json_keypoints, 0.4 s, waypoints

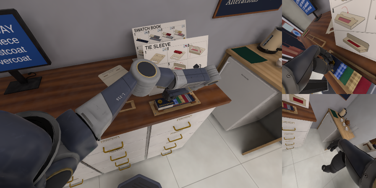R 250 -453 239, 0 0 -100, 99 -17 0, 63, tips 15 8 124, 24 85 125, 6 86 125, -10 40 66, -21 39 60. L 551 27 71, 0 6 -100, 18 -98 -6, 8, tips 15 -34 124, 23 -58 125, 6 -58 124, -10 -40 66, -22 -39 60. Base. Head 21 50. Camera 104 26 604, 60 23 -77, 36 -93 0
{"right": {"points": [249.9, -452.3, 359.2, 208.9, -445.5, 239.3, 290.3, -459.6, 239.1], "thumb": [14.8, 8.0, 124.5], "index": [23.8, 85.4, 125.2], "middle": [6.1, 85.7, 125.3], "ring": [-9.7, 40.2, 65.9], "little": [-20.9, 38.9, 59.7]}, "left": {"points": [550.8, 19.4, 190.3, 553.1, 13.1, 69.6, 548.1, 41.0, 71.4], "thumb": [14.7, -34.4, 124.3], "index": [23.5, -57.6, 124.6], "middle": [6.0, -57.9, 124.4], "ring": [-9.6, -40.2, 65.8], "little": [-21.6, -39.1, 59.6]}, "base": [0.0, 0.0, 0.000], "head": [0.366, 0.874]}

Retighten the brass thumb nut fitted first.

{"right": {"points": [251.4, -452.3, 358.7, 210.3, -445.7, 238.9, 291.5, -459.8, 238.6], "thumb": [14.8, 7.5, 124.5], "index": [23.8, 85.9, 125.2], "middle": [6.6, 85.7, 125.3], "ring": [-9.7, 40.1, 65.9], "little": [-20.6, 38.9, 59.8]}, "left": {"points": [548.5, 19.0, 173.4, 548.4, 10.2, 52.8, 550.3, 40.9, 54.5], "thumb": [14.8, -34.1, 124.4], "index": [23.5, -59.4, 125.5], "middle": [7.0, -60.2, 125.9], "ring": [-9.6, -40.2, 65.9], "little": [-21.4, -39.2, 59.8]}, "base": [0.0, -0.1, -0.001], "head": [0.367, 0.872]}
